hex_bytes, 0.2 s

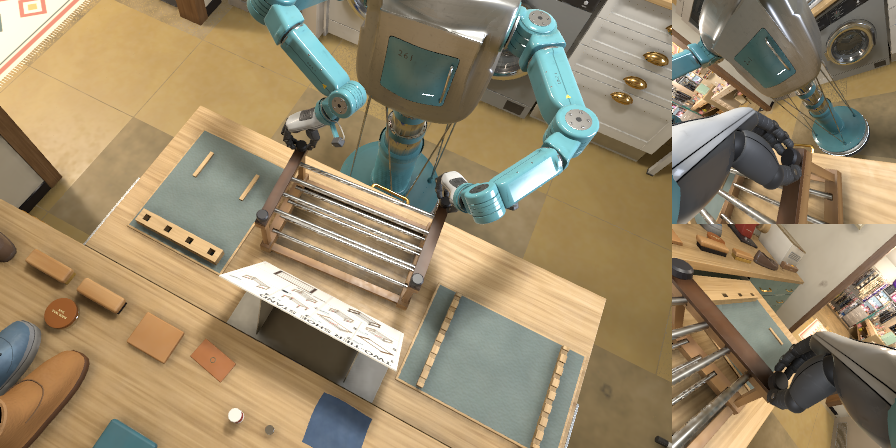R -35 1068 734, 0 100 0, -97 0 22, 26, tips 14 26 124, 24 67 125, 6 67 125. L 333 1065 576, -1 100 1, 30 1 -96, 26, tips 15 -26 124, 24 -67 125, 6 -68 125. Base. Camera 1271, 5 90 43, 100 -5 0

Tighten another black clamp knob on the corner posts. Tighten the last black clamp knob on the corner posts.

7F17FF809807807351B088077F47FF8028288008008298028068098007E680334EB0B8008148018007EC8018007EE800800800800
